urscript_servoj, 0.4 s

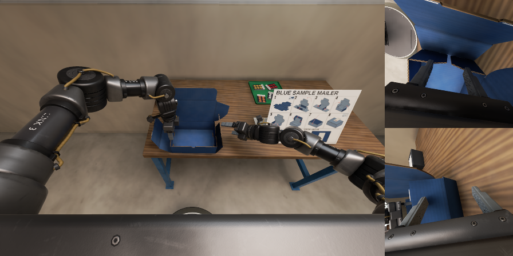R joints 37 50 -63 102 -22 -14 -59, 562 -196 97, 55 60 -58, -1 -69 -73, 95. L joints 83 10 -108 77 -70 -3 67, 548 108 86, 0 0 -100, 100 -1 0, 65. Torso joints 845. Base. Head 0 54. Camera 121 -1 711, 59 0 -81, 0 -100 0
servoj([0.6486, 0.8662, -1.1048, 1.7781, -0.3864, -0.2454, -1.0343]) # right
rq_move(35) # right
servoj([1.4415, 0.1829, -1.8763, 1.3448, -1.2247, -0.0538, 1.1611]) # left
rq_move(105) # left
set_torso([0.845])
set_base([0.000, 0.000, 0.0000])
set_head([-0.0012, 0.9442])

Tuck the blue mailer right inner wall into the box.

servoj([0.6566, 0.7172, -1.1214, 1.7777, -0.3745, -0.3764, -1.0311]) # right
rq_move(53) # right
servoj([1.4339, 0.1788, -1.8800, 1.3272, -1.2163, -0.0479, 1.1481]) # left
rq_move(104) # left
set_base([0.000, 0.000, -0.0001])
set_head([-0.0037, 0.9437])
